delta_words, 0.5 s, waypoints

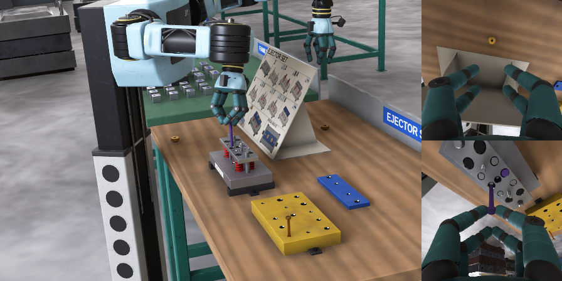R 3 521 1601, -18 94 -29, 86 0 -51, 8, tips 19 -12 130, 19 12 130, -19 6 128, -19 -6 128. L 319 450 1963, -8 100 -3, 41 0 -91, 36, tips 19 26 131, 19 -26 131, -19 -26 131, -19 26 131. Base. Camera 1521, -3 34 94, 100 8 0

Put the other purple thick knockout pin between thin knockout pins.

R left 1 down 10 tipaway 0 close 8t500508497i500485493m500492497r500508496 L right 0 cw 1 close 1t500500501i500500500m500500500r500500500 B500500500
